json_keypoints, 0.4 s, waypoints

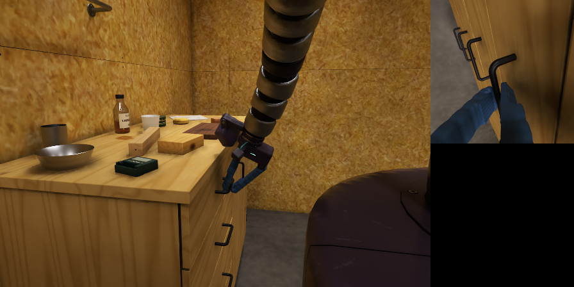R 694 299 52, 26 39 -88, 0 91 41, 10. Camera -113 163 369, 95 21 -21, 21 -98 -1
{"arm": {"points": [663.1, 251.6, 157.8, 693.8, 285.4, 45.9, 693.8, 312.4, 57.9]}}

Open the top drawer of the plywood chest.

{"arm": {"points": [662.8, 172.7, 158.1, 693.9, 209.8, 47.8, 693.7, 229.6, 56.5]}}
